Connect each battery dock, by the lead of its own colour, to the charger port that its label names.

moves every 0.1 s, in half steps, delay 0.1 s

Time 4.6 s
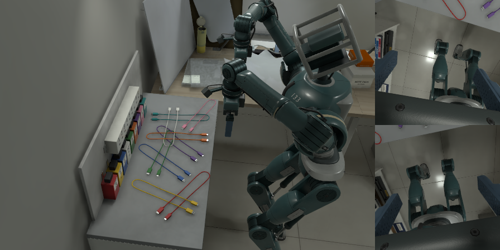C541 R558705563500600500509501600110e590664630 L542705481499600500509500600110e590665426

hold
B504503499
B513509496
B525518492
B534524489
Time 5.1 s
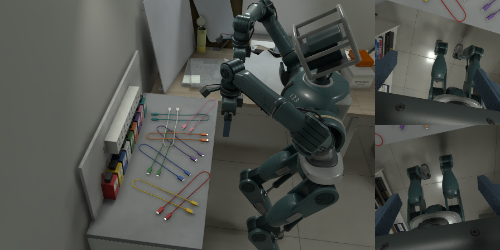C541 R554704561499600499510501600110e586664627 L536704479499600500510500599110e584665423

B538527488
B535525488
B527520491
B515511495
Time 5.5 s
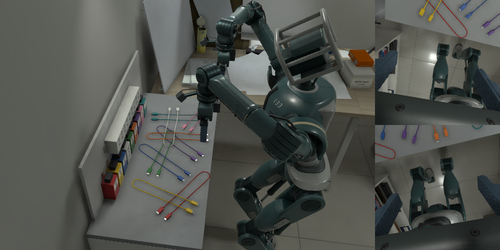C541 R540705555500600500513500599110e576664621 L519705474500600500513500599110e568665418

hold
hold
hold
hold
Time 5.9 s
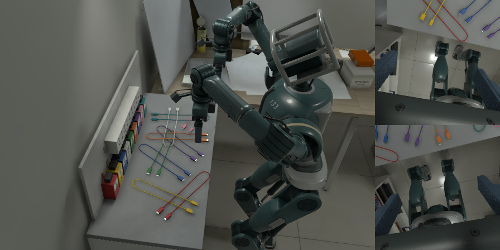C541 R538705554499600499513501599110e573664620 L518705473499600500514500599110e563665416

hold
hold
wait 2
L498500502502498500500
L500500508508494500500
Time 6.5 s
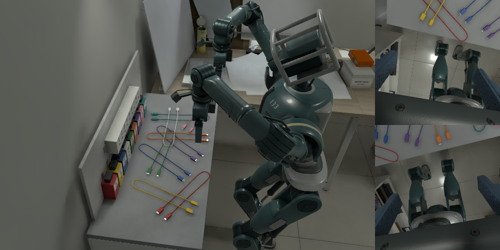C541 R538705554499600500513501599110e573664620 L517705473499600500514500599110e563665416

L500502512515490501500
L499500516518488500500e510504488
L499498523525484501500e514504487
L496496529531478500500e515508485
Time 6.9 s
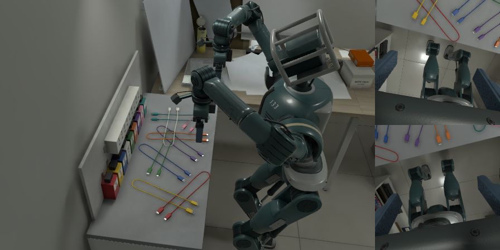C541 R538705554499600500513501599110e573664619 L517705476499599511506489599110e565666413

L497492533536474499500e516512480
L495486536540470498500e518512478
L492478540546466495500e519516474
L488470543553462491500e519520474
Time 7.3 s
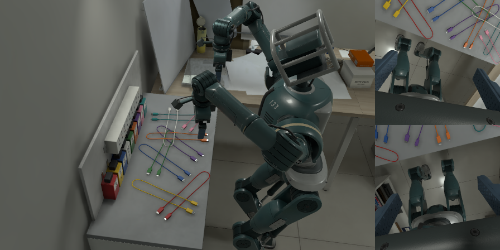C541 R538705554499600499513501599110e573664619 L516703484495593537486462592110e569669409

L484460542557460488500e523522471
L481448537562456485500e524526468
L475436530567452480500e526530468
L470426521572452475500e526534468
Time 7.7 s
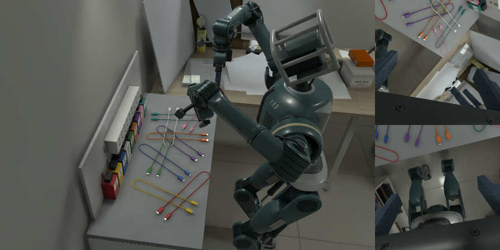C541 R538705554500600499513501599110e573664620 L512693492486569570457431559110e574674402

L463416510578450470500e524538468
L458410492583450465500e524540468
L452410473588452460500e524544468
L445414452591452455500
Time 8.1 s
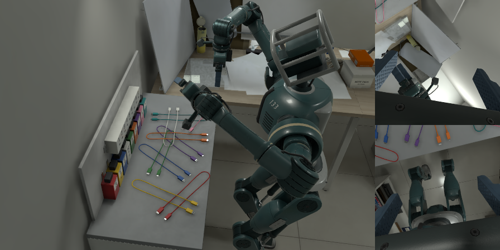C541 R538705554499600499513501599110e573664620 L504675492467526591429430494110e579682396

L441422432592454450500
L438434415595458448500
L436454399599460447500
L435478385601462445500
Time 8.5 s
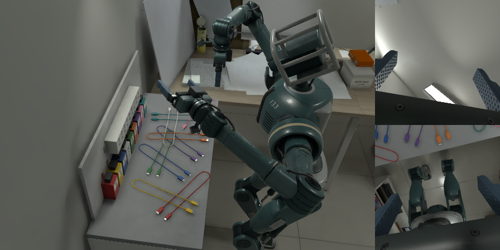C541 R538705554499600499513501599110e573664620 L492660477440483578423485437110e582693391

L438504378601466443500
L442532379600468441500
L450560384598468441500
L458584396596470441500
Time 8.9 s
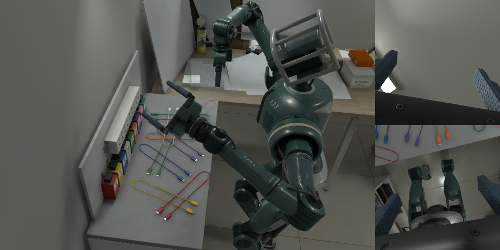C541 R538705554500600499513501599110e573664620 L480661455416469545446555437110e584702388

L467606409598472439500
L476624423601472436500
L487632437605472434500e494534499
L497630454603472436500e494530499
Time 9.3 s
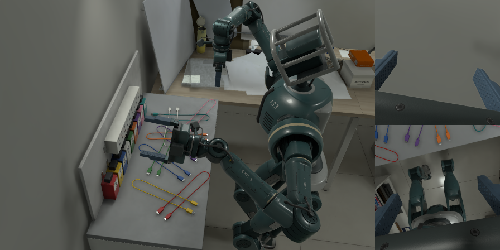C541 R538705554500600499513501599110e573664620 L473683435401492510491599491110e584714387

L508624468598470441500e492526502
L518618480590466443500e490522502
L529608494579466445500
L536598505569468447500
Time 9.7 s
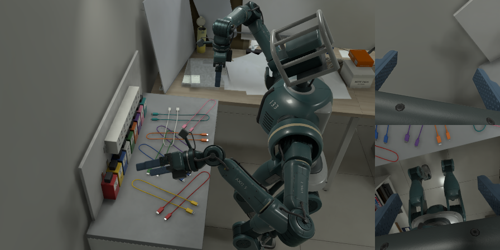C541 R538705554500600499513501599110e573664619 L474709428406534499527575561110e581720388

L542590514561468449500
L542576518552470453500e487514505
L543564520542472457500e487510505
L540550518535476462500e489510504
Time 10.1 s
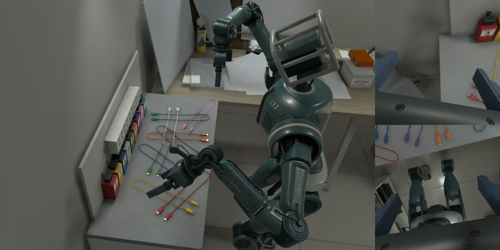C541 R538705554499600500513501599110e573664620 L483730431428569503526523594110e578724389

L531534514527480470500e487510505
L520516506518484478500e485506505
L506502499510490488500e487504505
L499496496505494495500
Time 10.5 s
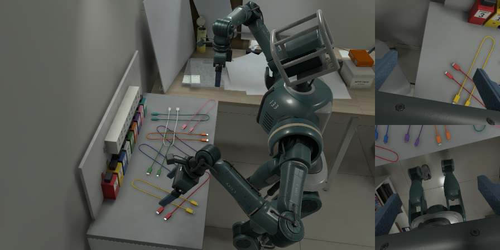C541 R538705554500600499513501599110e573664619 L489736434442581508515501599110e575725390

L497496495
L497498496500498500500
hold
hold
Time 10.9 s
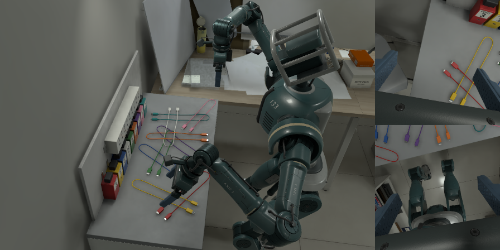C541 R538705554499600500513501599110e573664620 L488735433443582508513500599110e575726391

hold
R500500498
R501502494496502499500
R500504488489504498500
R500506480484506499500
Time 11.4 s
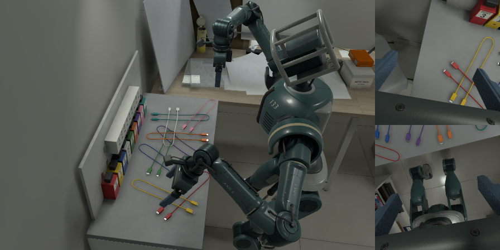C541 R538705553500600496515504599110e573665620 L488735433443582508513500599110e575726391

R501506473479508498500
R501506465474510495500
R500504459468514494500
R499500453464516493500
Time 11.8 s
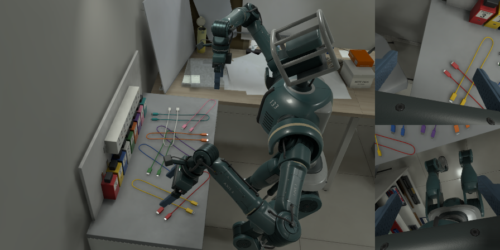C541 R538706547501598481521519596110e572667622 L488735433443582508513500599110e575726391

R500494449457520490500
R497488445452522487500
R497480445450526484500
R493470446447530478500e493546528
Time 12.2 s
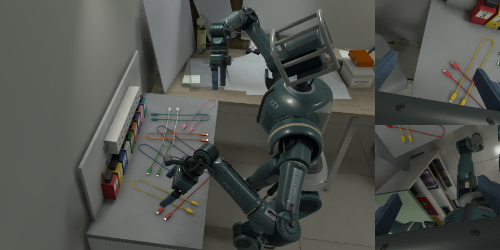C541 R537704536503587450537545581110e571673627 L488735433443582508513500599110e575726391

R490458451442532475500e494552530
R483448459439534472500e498552531 L500500500
R475438468438538466500e504550532
R467430480435540460500e506554531
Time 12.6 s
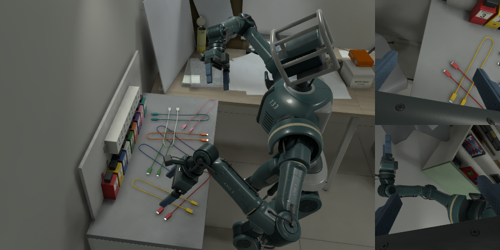C541 R534695526501557418564562545110e570683633 L488735433443582508513500599110e575726391

R458424496432542459500
R450422514430542455500
R440422535427542452500
R430428555426542450500e523558530
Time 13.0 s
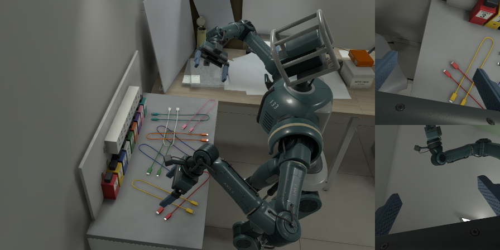C541 R523677528481507402590542486110e574696641 L488735433443582508513500599110e575726391

R424436577426544448500e526558527
R420448596424544446500
R421464614422542449500
R421482633422544449500
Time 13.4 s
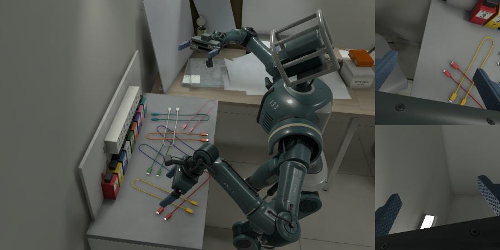C541 R509666545452473417587494451110e579705645 L488735433443582508513500599110e574726391

R428502646422544449500 L500500500
R435518658418542449500
R441536671412542449500
R450554682401540445500
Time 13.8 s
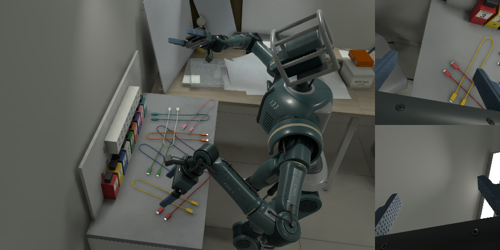C541 R493669582415461465552427455110e590716651 L488735433443582508513500599110e574726391

R459574678390536441500e537522509
R473588659391532445500e530524506
R489598633396530450500e523526503
R503602614402530453500e526522505
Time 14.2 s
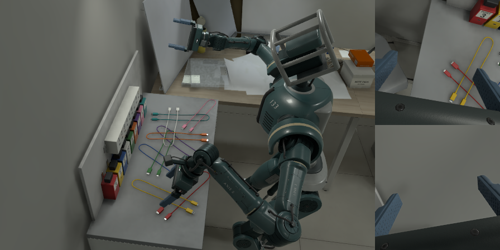C541 R487684612401485505515402510110e596720652 L488735433443582508513500599110e575726391

R515606593409530455500e519518502
R528604576416530460500e518514500
R536600558423530461500e521512502
R545592542431530463500e521508502
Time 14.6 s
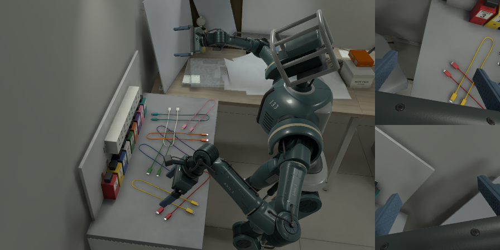C541 R492709632408531523496433574110e602724653 L488735433443582508513500599110e575726391

R549582529437528464500e519508502
R551574520444526467500e516506501
R551562512451524469500e512504500
R550552504457522472500e515502501
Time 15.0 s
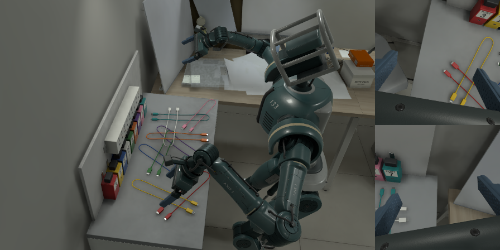C541 R502724637422559520499466594110e606725654 L488735433443582508513500599110e575726391

R545542501464518475500e510502500
R540536498471516477500e508502500
R536528497476514481500e508500500
R532520496480512484500e506500501
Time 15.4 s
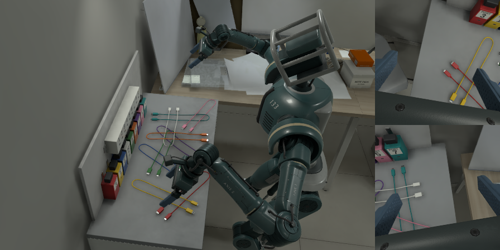C541 R512733637437577512509493599110e609725654 L488735433443582508513500599110e575726391

R524514495485508487500e502502500
R516510497490504492500
R508506498495502495500
hold
